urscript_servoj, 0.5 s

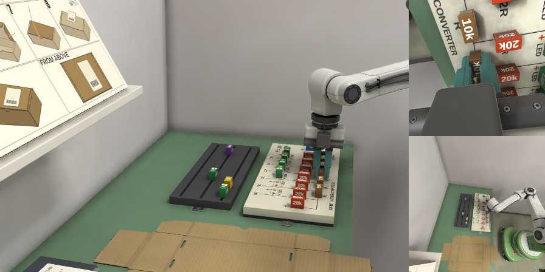R joints 93 87 -103 129 80 -81 -53, 665 -257 20, 0 0 -100, 100 1 0, 15. Torso joints 361. Base. Camera 615 1076 530, 25 -92 -30, -97 -26 0
servoj([1.6269, 1.5263, -1.8015, 2.2553, 1.3898, -1.4224, -0.9320])
rq_move(215)
set_torso([0.361])
set_base([0.000, 0.000, 0.0000])

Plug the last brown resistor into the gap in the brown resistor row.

servoj([1.6251, 1.5139, -1.8147, 2.2487, 1.3725, -1.4190, -0.9328])
rq_move(255)
set_torso([0.360])
set_base([0.000, 0.000, 0.0001])
